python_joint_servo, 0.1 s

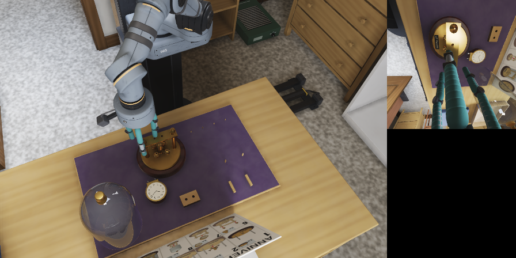R joints -31 77 36 77 -23 80 160, 490 -221 143, -1 1 -100, 74 67 0, 65. Torso joints 728. Base. Camera 1005 -293 975, -49 23 -84, 41 91 0
arm.servo_j([-0.546, 1.343, 0.630, 1.344, -0.396, 1.392, 2.785])
arm.gripper.move(0.065)
torso.move(0.728)
base.move(0.000, 0.000, 0.000)

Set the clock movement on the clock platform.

arm.gripper.move(0.088)
